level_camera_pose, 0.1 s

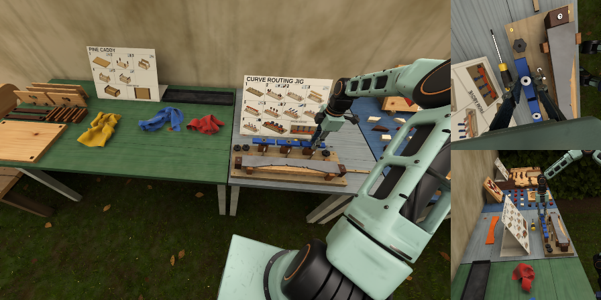R 409 622 518, 0 100 0, -9 0 -100, 25. Base. Camera 1528, 0 79 61, 100 0 0
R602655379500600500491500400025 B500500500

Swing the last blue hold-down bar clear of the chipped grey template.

R602656379500600500491501400040
